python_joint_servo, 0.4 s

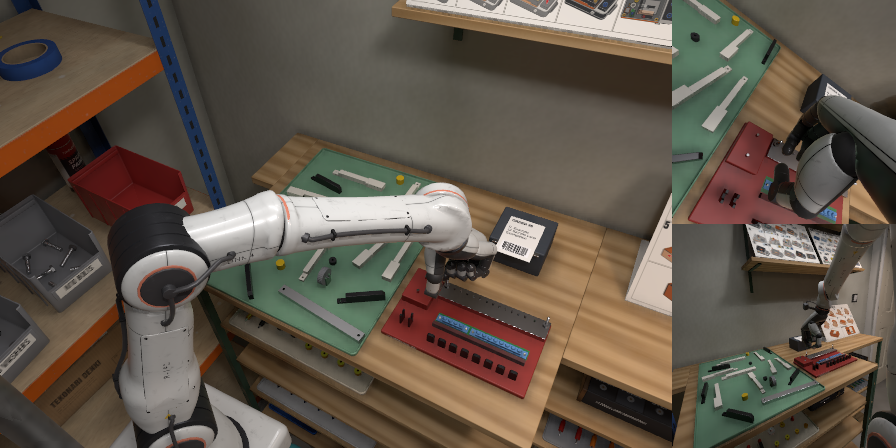R joints 37 9 105 4 52 -52, 531 -280 964, -20 3 -98, 97 -14 -20, 5, tips 25 48 155, 25 86 157, 9 61 102, -14 58 92, -30 55 84. Torso joints 443. Base. Camera -86 -450 1801, 58 38 -71, 47 -88 -9
arm.servo_j([0.640, 0.155, 1.833, 0.061, 0.905, -0.914])
arm.gripper.move(0.005)
arm.move_thumb(0.025, 0.048, 0.155)
arm.move_index(0.025, 0.086, 0.157)
arm.move_middle(0.009, 0.061, 0.102)
arm.move_ring(-0.014, 0.058, 0.092)
arm.move_little(-0.030, 0.055, 0.084)
torso.move(0.443)
base.move(0.000, 0.000, 0.000)

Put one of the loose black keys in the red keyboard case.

arm.servo_j([0.516, 0.202, 1.773, 0.003, 0.885, -0.747])
arm.move_middle(0.009, 0.061, 0.105)
arm.move_ring(-0.014, 0.057, 0.094)
